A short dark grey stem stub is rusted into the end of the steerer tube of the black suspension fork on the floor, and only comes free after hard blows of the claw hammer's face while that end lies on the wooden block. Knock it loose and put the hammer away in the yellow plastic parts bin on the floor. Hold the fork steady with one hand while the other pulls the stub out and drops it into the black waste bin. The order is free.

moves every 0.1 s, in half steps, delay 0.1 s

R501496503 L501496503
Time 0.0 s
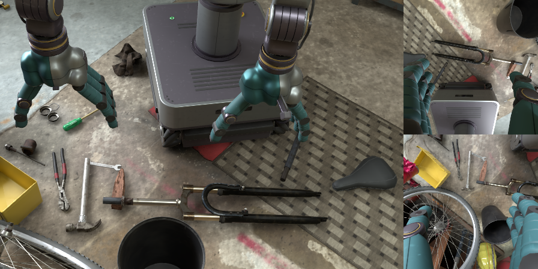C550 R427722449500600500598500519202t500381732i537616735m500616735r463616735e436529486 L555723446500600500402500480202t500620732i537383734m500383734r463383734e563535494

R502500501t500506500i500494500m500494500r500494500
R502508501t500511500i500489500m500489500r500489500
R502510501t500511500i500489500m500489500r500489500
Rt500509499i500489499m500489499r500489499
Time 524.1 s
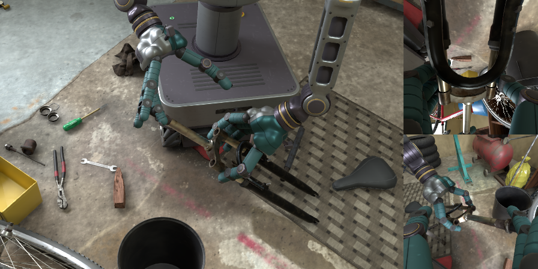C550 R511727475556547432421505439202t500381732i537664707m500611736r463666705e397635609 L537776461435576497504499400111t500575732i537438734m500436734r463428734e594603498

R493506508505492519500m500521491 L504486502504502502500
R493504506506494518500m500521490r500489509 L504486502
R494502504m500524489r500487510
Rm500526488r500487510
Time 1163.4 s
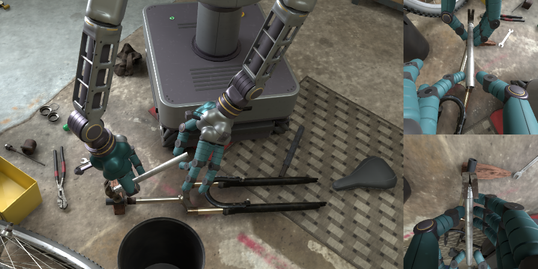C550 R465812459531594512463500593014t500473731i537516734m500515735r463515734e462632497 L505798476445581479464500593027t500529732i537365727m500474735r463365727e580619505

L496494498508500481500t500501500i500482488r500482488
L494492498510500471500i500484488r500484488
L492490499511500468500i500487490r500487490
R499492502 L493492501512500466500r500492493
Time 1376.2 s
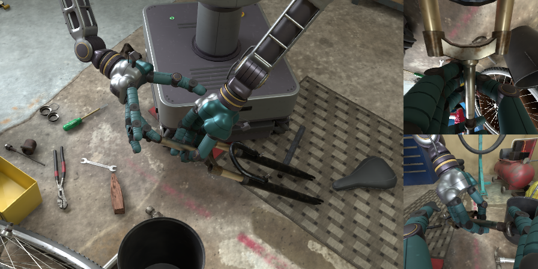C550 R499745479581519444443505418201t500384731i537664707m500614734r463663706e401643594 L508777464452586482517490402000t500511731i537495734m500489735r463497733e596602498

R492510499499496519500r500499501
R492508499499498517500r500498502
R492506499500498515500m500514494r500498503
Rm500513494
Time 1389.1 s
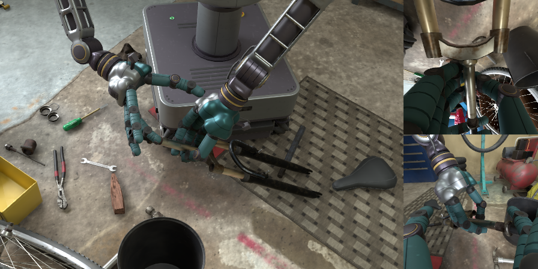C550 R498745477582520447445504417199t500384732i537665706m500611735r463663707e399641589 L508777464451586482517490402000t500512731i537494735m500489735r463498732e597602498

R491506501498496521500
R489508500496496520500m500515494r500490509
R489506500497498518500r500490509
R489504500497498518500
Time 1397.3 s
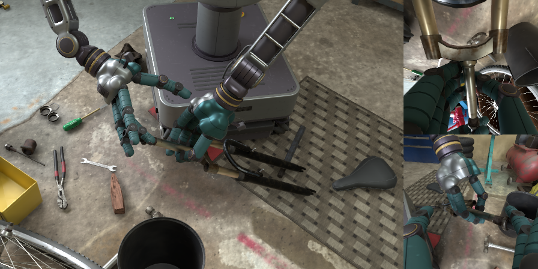C550 R490747477582536456454497411193t500385732i537665706m500606737r463659710e390628579 L504775463451585482519490402000t500512731i537493735m500489735r463498732e594602497

R459484494r500503498
R458486496m500552471r500504497
R457486495r500503498
R455486493m500552471r500501499
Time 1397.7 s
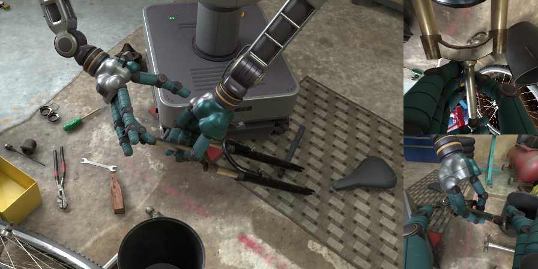C550 R490746477583537457455497411194t500385732i537665706m500607737r463661709e389627578 L504775463450585482519490402000t500512731i537493735m500489735r463498732e594601497

Rr500502498
Rr500503497
Rm500553471r500504497
Rr500503497
Rr500504497
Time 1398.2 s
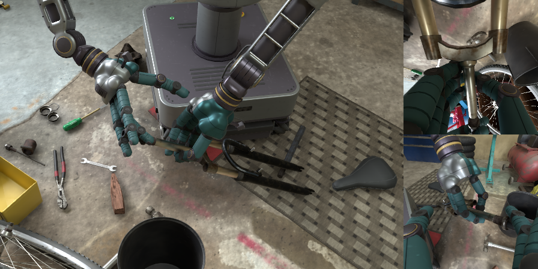C550 R489746477583537458456497410195t500385732i537665706m500608737r463663707e389626577 L503775463450585481519490402000t500512731i537493735m500489735r463498732e594601497

hold
R465488496r500504496
R474490496486518523500m500550471
R482492497486518518500
R488494497487518516500m500549472
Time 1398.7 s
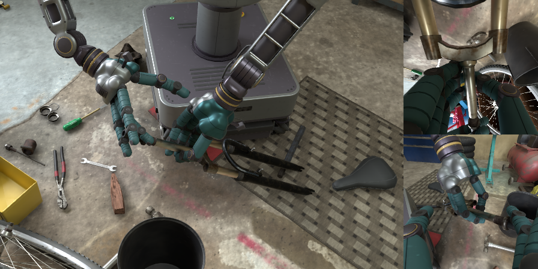C550 R490746477583536458455498411198t500385732i537665706m500611736r463664707e389627577 L504775463450585482519490402000t500512731i537493735m500489735r463498732e594602497

R493498497487518516500r500501500
R498504495489516515500m500541476r500500501
R500504496491514511500m500537477r500499502
R504504495493514508500m500535479r500494506
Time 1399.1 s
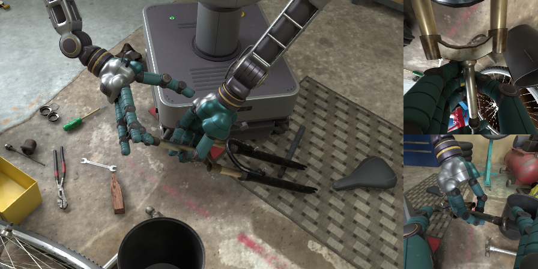C550 R493746477583532454452497412202t500384732i537664706m500621732r463674697e391631582 L507776463451585482519490402000t500512731i537493735m500489735r463499732e596602498

R508502497494512504500m500533480r500489511
R508500497497510501500m500529482r500491509
R506496496499508497500m500526484r500485515
R504492495499508493500m500523486r500483517
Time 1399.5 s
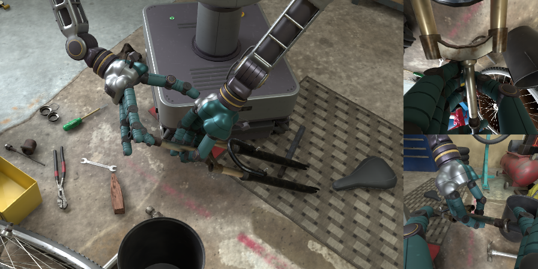C550 R496746477582528450448499414202t500384732i537664706m500624730r463675696e395636586 L508777464451586482518490402000t500512731i537493735m500489735r463499732e597602498

R502488496499506491500t500504500m500498500r500487513
R501484498501504487500m500487504r500488512
R499482497502504486500t500508500m500482504r500489511
R503486499500502485500t500509500m500483502
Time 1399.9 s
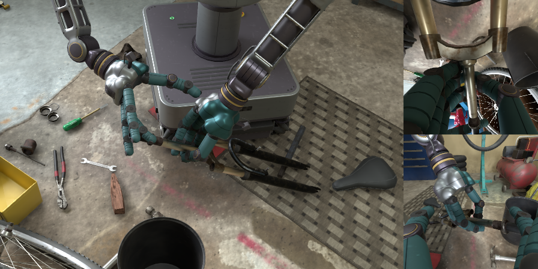C550 R496744476582520447445504416197t500388732i537664706m500613733r463670701e398639588 L508777464451586482518490402000t500512731i537493735m500489735r463499732e597602498

R504488500500500489500t500509500m500486501
Rt500506500m500494500r500497503
Rt500505500m500496500
Rt500498500m500497500
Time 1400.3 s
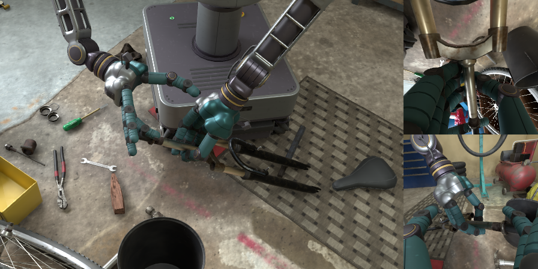C550 R496742476583516446445508417172t500397732i537664706m500598734r463666705e399642589 L508777465451586482517490402000t500512731i537493735m500489735r463499732e597602498

Rt500502502i500497503m500487502r500493506
Rt500511503i500492507m500477503r500490508
Rt500514502i500490509m500477502r500490508
R497494501t500503498i500502498m500509498r500502498
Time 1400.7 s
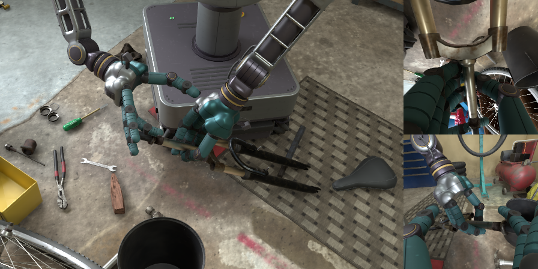C550 R496743476583516446445508417151t500402734i537660711m500581737r463661709e400642589 L508776465451586482517490402000t500512731i537494735m500489735r463499732e597602498

R491492501r500503498
R481488499i500506494
R475484498i500506494m500507499r500503498
R467478497i500506494r500503497
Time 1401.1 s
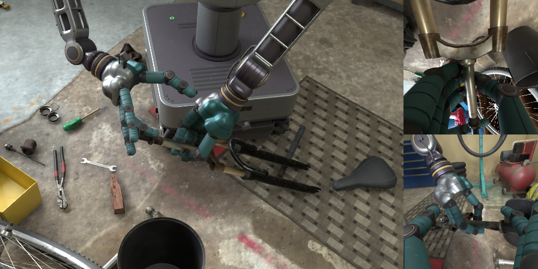C550 R493741476583516446445508417163t500403732i537659712m500594734r463663708e399641588 L508777465451586482517490402000t500512731i537494735m500489735r463499732e597602498

R461472501t500501500i500504496m500499500
R448468522t500495500m500504500r500501499
R437470543502502501500t500493500m500506500r500499501
R435482549507504503500i500504496
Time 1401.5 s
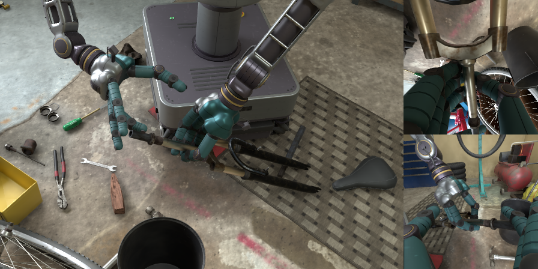C550 R484737478583517446445507417166t500401732i537656713m500596735r463666705e394635590 L508777465451586482517490402000t500512731i537494735m500489735r463499732e597602498

R444496537512506507500i500504496e475462535
R453514520518508509500i500504496e476464516 L504486500
R459524509521510511500i500504496e477464499 L508482497500500500500
R465526505521508511500i500506495e479466489 L512474492499498502500
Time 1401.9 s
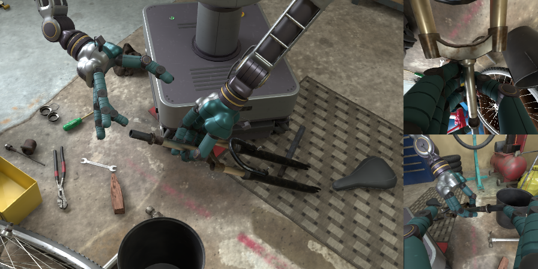C550 R473738484579527444440513421175t500397732i537653716m500600735r463664706e388626598 L508776465451586482518490402000t500512731i537493735m500489735r463499732e597602498

R469520502519508512500 L519466486498498504500
R477516504515506511500 L525460482498498504500
R484512502512504507500t500498500i500506494m500503500 L529456482500496506500
R494512500508504506500t500492500i500506494m500508500 L534444481499496508500
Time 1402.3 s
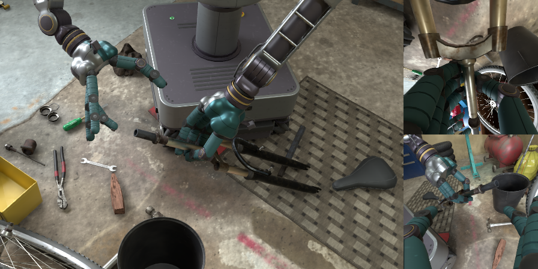C550 R467743484573539444434519427176t500396732i537656714m500600735r463664706e384619596 L512772462449584480520489403000t500512731i537493735m500489735r463499732e603600498

R502516494508504506500t500492501m500513500 L537442478499494508500
R512522492510504506500t500491501i500504496m500513500 L538442477498494510500
R513528488513506510500i500505496 L537448478498494510500
R515534485515506511500t500497501 L542450481498494510500
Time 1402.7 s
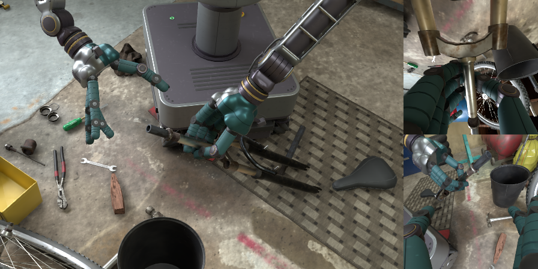C550 R467748483570545445432522430201t500386732i537653716m500615734r463664706e383618593 L518763457445580477526490404000t500511731i537494735m500489735r463499732e618597500

R518536483517508511500t500496500 L540450482496494509500
R518540483519508512500t500495499i500506494 L537454485499496508500
R518542483519508512500i500506494 L531458487499496508500
R518542482519508512500i500506494 L531464489497496507500
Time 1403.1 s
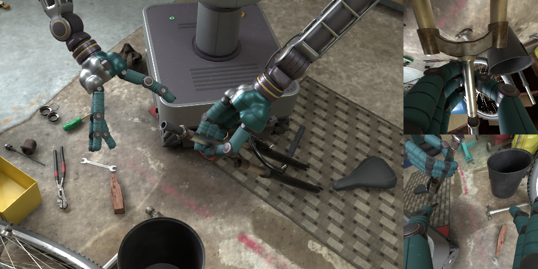C550 R470757480564557448427525437202t500381732i537657713m500617734r463664706e383619586 L526755453442576473531490406000t500511731i537494735m500489735r463499732e633597506

R520542482519508512500i500504496 L525470493498498506500
R521540480518508514500 L517478496498498504500
R520540478516508513500i500504497 L512482498
R523540475517506511500i500509492
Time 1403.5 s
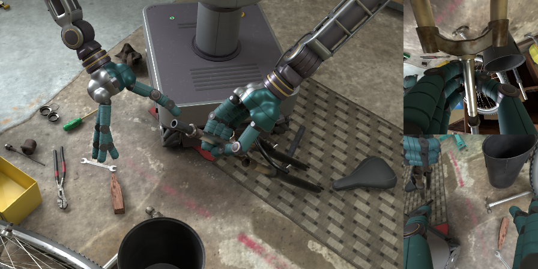C550 R474767476557567452421527445202t500380732i537655715m500617734r463664706e385620574 L530751451439574470534490406000t500511731i537494734m500489735r463499732e642599511

R524540473515506511500 Li500509496
R526538469515506511500i500506494
R527540470515506511500i500506494
R530538465513504510500i500506494 L504488502
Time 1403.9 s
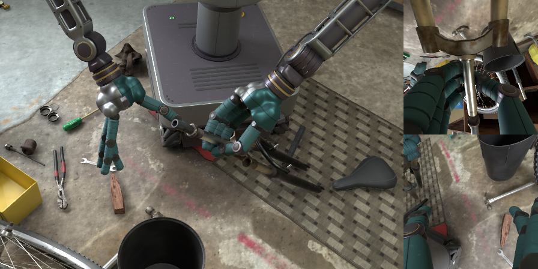C550 R479777470551575458417529452202t500380731i537658712m500617734r463664706e390622559 L530751451439574470534490407000t500511731i537494734m500489735r463499732e643600512

R530538463511504509500i500504496
R530536463511504509500
R530536465511504511500
R528530464509504510500i500504496
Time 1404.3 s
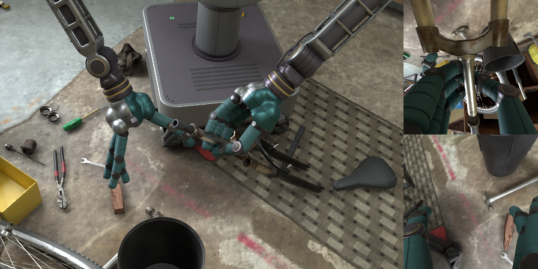C550 R485786462546581463415529457202t500380731i537656714m500617734r463664706e398624543 L530751451439574470534490407000t500511731i537494734m500489735r463499732e643600512

R528530468510504508500i500504497
R525526471508504507500
R522522472508504507500
R517520479506502507500i500506494
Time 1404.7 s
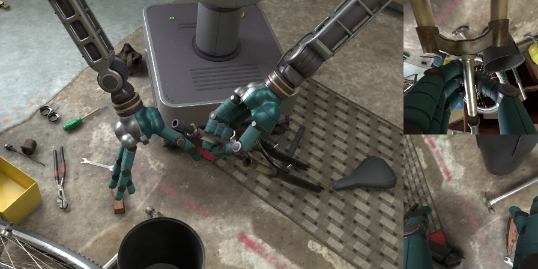C550 R490793456542585467412528461202t500380731i537657713m500617734r463664706e408625528 L530751451439574470534490407000t500511731i537494734m500489735r463499732e643599512

R517516479507502505500i500506494
R514514486505502504500i500506494
R512508487502502505500i500504496
R504504495
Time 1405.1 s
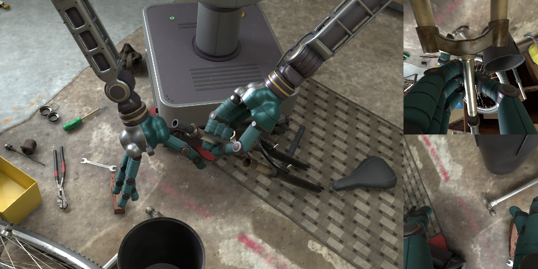C550 R493797452539587470411528464202t500380731i537657713m500617734r463664706e417625519 L530751451439574470534490407000t500511731i537494734m500489735r463499732e643599512

R503496497501500503500i500504496
Ri500504497
hold
hold
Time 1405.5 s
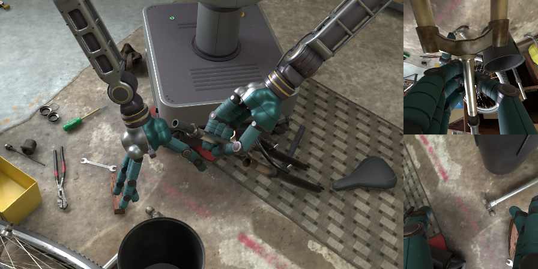C550 R493797451538588470410527464202t500380731i537655715m500617734r463664706e419625516 L530751451439573470534490407000t500511731i537494734m500489735r463499732e643600512

Ri500501499r500498502
Ri500490507r500487510
Ri500477514r500470520
Ri500469517r500460524
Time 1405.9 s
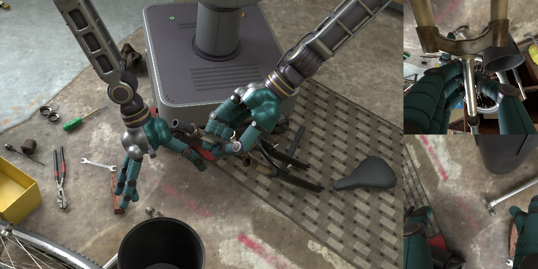C550 R494797451538588470411527464202t500380731i537649719m500617734r463657712e419625516 L530751451439573470534490407000t500511731i537494734m500489735r463499732e643600512

Rr500465518
Ri500485506 Lr500504498
Ri500491503
Lt500485492m500511495
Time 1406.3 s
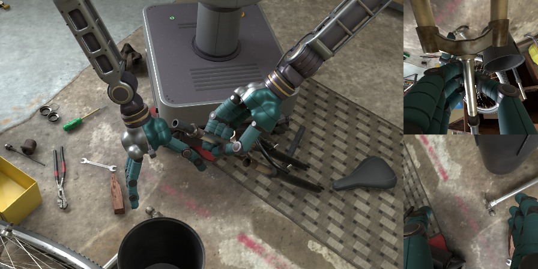C550 R494797451538588470411527464202t500380731i537622733m500617734r463618734e419625516 L530751451439573470534490407000t500511731i537494734m500489735r463499732e643600512

Lm500510495
R504508500
R510528497 Lm500511495
R517554496
R523572492 Lt500485493
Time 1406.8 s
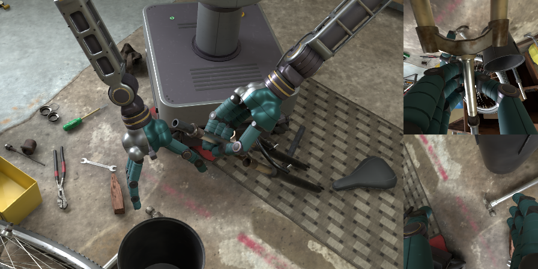C550 R494800451538588471411527464202t500380731i537618734m500617734r463617734e422627516 L530751451439574470534490407000t500511730i537494734m500488735r463499732e643600512

R525580493 Lt500484493m500512496
R523576492
R517568496
R512558498
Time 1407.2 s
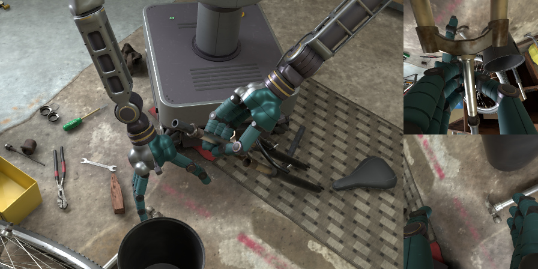C550 R499816449540587471411529464202t500380731i537618734m500617734r463617734e438639514 L530751451439574470534490407000t500510731i537494734m500488735r463499732e643599512

R506548507e571542507
R502534505500502504500e565528499
R500518500498502504500e550516494
R499506497
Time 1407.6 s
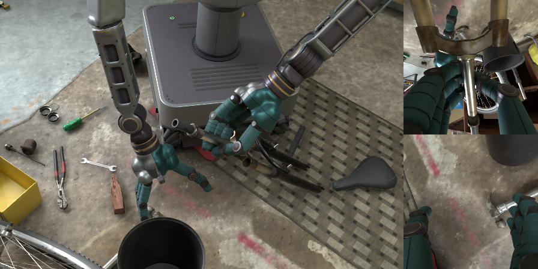C550 R501827449540587471411529464202t500380731i537618734m500617734r463617734e452648515 L530751451439574470534490407000t500510731i537494735m500488735r463499732e643599512

hold
hold
hold
R502494501499500502500
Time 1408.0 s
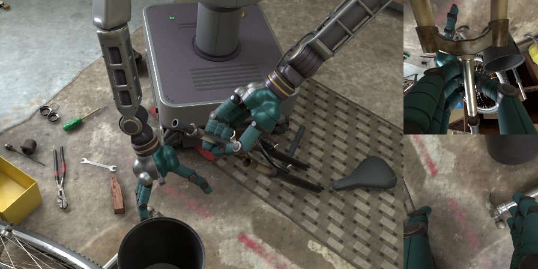C550 R501828449539587470411527464202t500380731i537618734m500617734r463617734e455648515 L530751451439574470534490407000t500510731i537494734m500488735r463499732e643599512

R505496504
R505496509
R508498512
R508496512
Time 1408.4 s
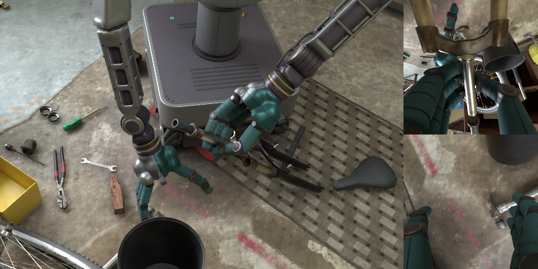C550 R501828449538588470411527464202t500380731i537618734m500617734r463617734e455648515 L530751451439573470534490407000t500510731i537494734m500488735r463499732e643600512

R511496511
R507496509
R508498512e510502497
R510498513e513500495
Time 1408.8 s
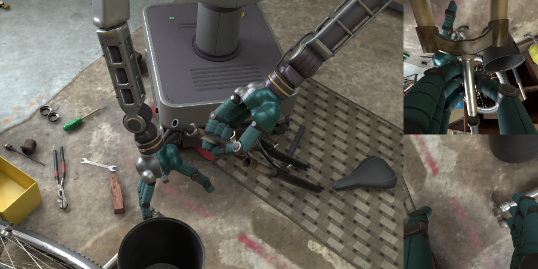C550 R503828451538588470410526464202t500380731i537618734m500617734r463617734e453649516 L530751451439573470534490407000t500510731i537494734m500488735r463499732e643600512

R512498513r500498501e513500495
R512498513e512502496
R512498513r500496502e512502496
R511498515r500494503e513502495
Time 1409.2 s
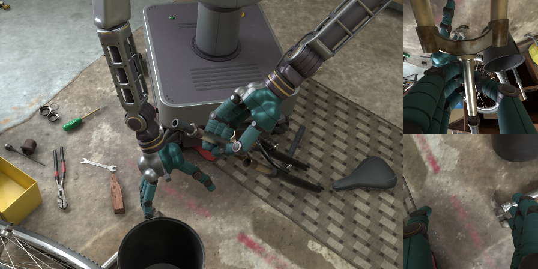C550 R504829452537588470411525463202t500380732i537618734m500617734r463620733e453649516 L530751451439573470534490407000t500510731i537494734m500488735r463499732e643600512

R513498516e515502495
R512498518r500492503e515502495
R514498519r500491504e515502495
R516498519r500490504e515502495
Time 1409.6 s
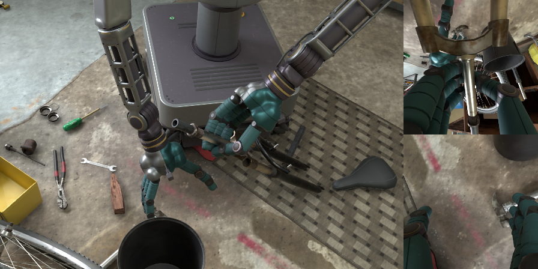C550 R505829454536588470410524463202t500380732i537618734m500617734r463622733e453649516 L530751451439573470534490407000t500510731i537494735m500488735r463499732e643600512

R517498518r500489504e516502493
R518498520e516500492
R518498520r500487504e517500490
R519496523r500487505e519498490
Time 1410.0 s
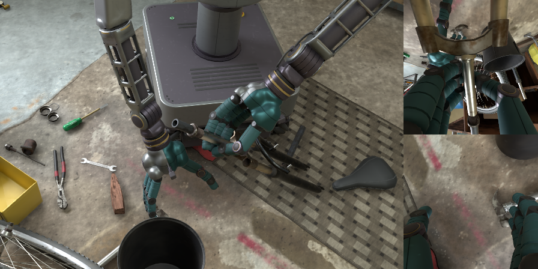C550 R507830455535589470410523463202t500380732i537618734m500617734r463621733e453649516 L530751451439573470534490407000t500510731i537494734m500488735r463499732e643600512

R520496521e520498489
R520494521r500489504e518496488
R520494521
hold
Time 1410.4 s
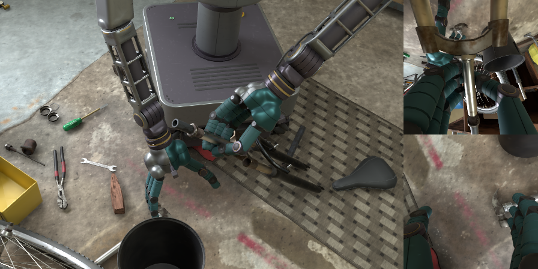C550 R508830457535589470410523463202t500380732i537618734m500617734r463619734e454649516 L530751451439573470534490407000t500510731i537494734m500488735r463499732e643600512

R513492516r500489504
hold
hold
R518490520e515492485
R526490526e515492485
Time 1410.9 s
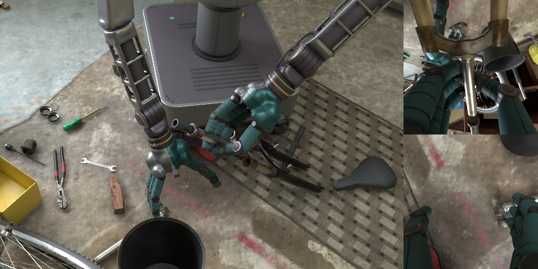C550 R509830457535589470410523463202t500380732i537618734m500617734r463617734e454650517 L530751451439573470534490407000t500510731i537494734m500488735r463499732e643600512

R533492531e516494487
R534490529e511496489
R535488530
R532488528
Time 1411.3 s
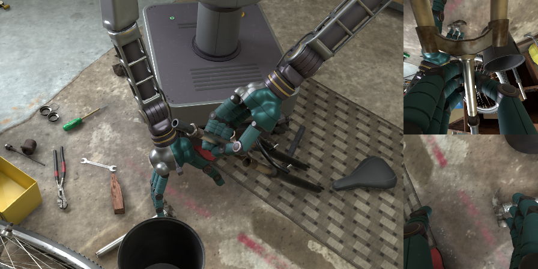C550 R513831460536588469410524463202t500380732i537618734m500617734r463616735e457648514 L530751451439573470534490407000t500510731i537494734m500488735r463499732e643600512

R523488522r500492503
Rr500494503
R500490504502500494500r500496502
R492492499r500497501
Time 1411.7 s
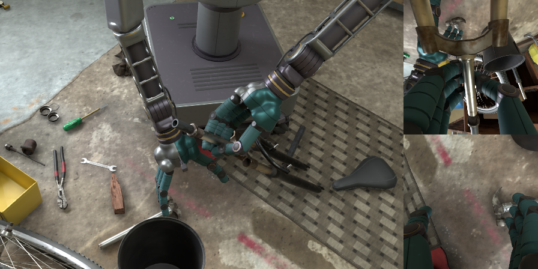C550 R516830463536588469410524464202t500380732i537618734m500617734r463613736e459647512 L530751451439573470534490407000t500510731i537494734m500488735r463499732e643600512

R490492498
R497490501r500499500
R507488494r500502499e509498495
R512486486r500504498
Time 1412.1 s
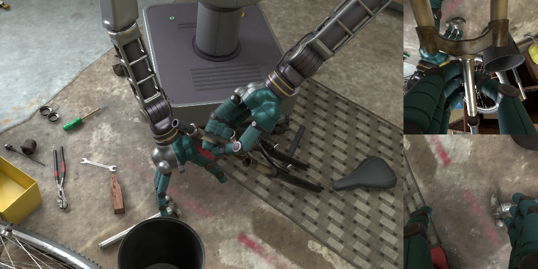C550 R514830462538588471411526464202t500380732i537618734m500617734r463610737e456649515 L530751451439573470534490407000t500510731i537494735m500488735r463499732e643600512

R512488486r500505498
Rr500505498
hold
R499494502
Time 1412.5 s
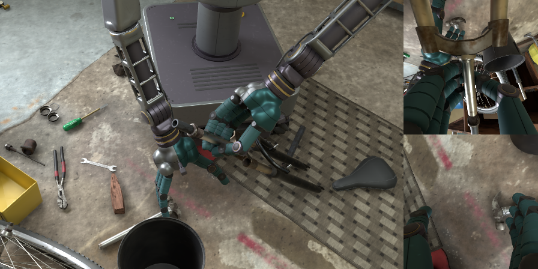C550 R516829460538588471411527464202t500380732i537618734m500617734r463615735e458648513 L530751451439573470534490407000t500510731i537494734m500488735r463499732e643600512

hold
Lr500505498
hold
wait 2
R501492503
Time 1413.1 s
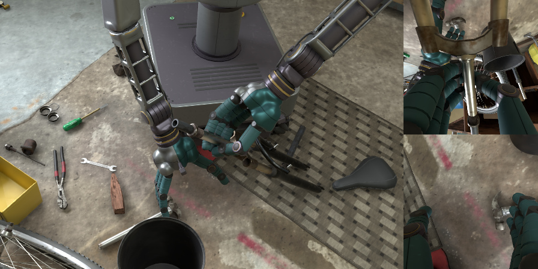C550 R516829460538588470411527464202t500380732i537618734m500617734r463616735e458648513 L530751451439573470534490407000t500510731i537494735m500488735r463499732e643600512

hold
hold
hold
R502494501
R502492496501500498500
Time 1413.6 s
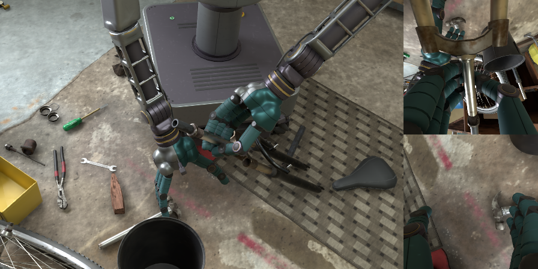C550 R516829460538588470411527464202t500380732i537618734m500617734r463616735e457648513 L530751451439573470534490407000t500510731i537494734m500488735r463499732e643600512

R500488496504498495500e510496491
R497488497507498494500e518492483
R496490498507498494500e535488473
R499488497507498494500e550486468
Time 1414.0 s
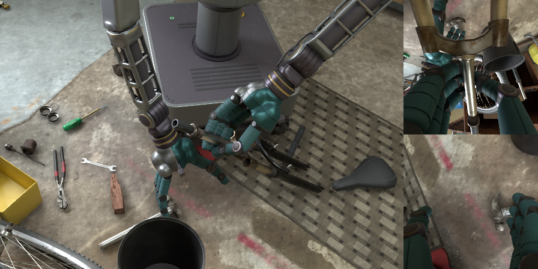C550 R516828459541587473412530464202t500380732i537618734m500617734r463616735e458647512 L530751451439573470534490407000t500510731i537494735m500488735r463499732e643600512

R502490496504498495500e541490478
R506490500503498499500e524496488
R512496507
R511496505
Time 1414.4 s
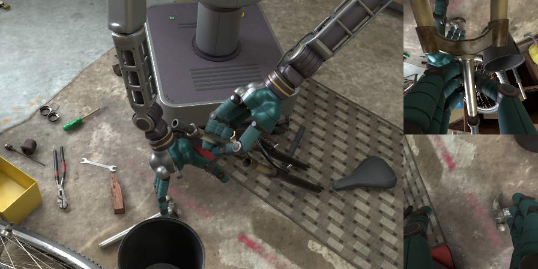C550 R517827459545586476414535464202t500380732i537618734m500617734r463616735e464645507 L530751451439573470534490407000t500510731i537494734m500488735r463499732e643600512

R511496509
R511496509
R511494511
R509496510
